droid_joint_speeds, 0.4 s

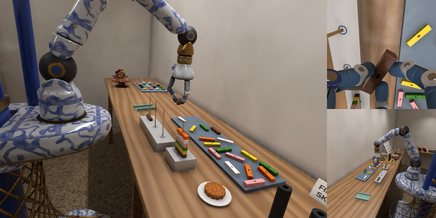R joints -1 23 -5 102 2 55 24, 509 -16 173, -1 0 -100, 88 -48 -1, 21, tips 0 -18 147, 16 10 146, -16 10 146. Torso joints 527. Base. Camera 168 -730 383, 34 89 -31, 94 -33 7

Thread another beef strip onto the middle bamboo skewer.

[0.02, -0.46, 0.20, 0.56, -0.11, -0.09, -0.80, 0.96, 0.000, 0.000, 0.000, 0.000, 0.000, 0.000, 0.000, 0.000, 0.000, 0.000, 0.000, 0.000, 0.000]
